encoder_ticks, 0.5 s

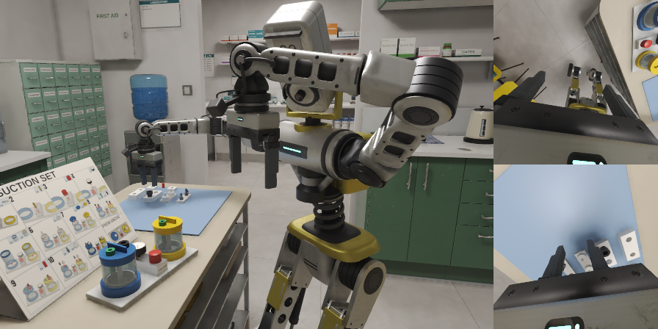R joints 81 92 -80 84 -89 91 -38, 341 -578 115, -1 1 -100, 50 -87 -1, 42. L joints 140 44 -109 106 128 -98 59, 360 182 333, 0 0 -100, 0 -100 0, 110. Torso joints 424. Base. Camera 715 728 520, -51 -82 -25, -85 53 -1
2972,3095,1133,3005,1031,3085,1616,42,3645,2550,812,3254,3509,932,2715,110,424,0,0,2048

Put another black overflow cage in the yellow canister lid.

2917,3074,1116,2771,1052,3013,1396,42,3645,2551,812,3254,3509,932,2715,110,424,0,0,2048
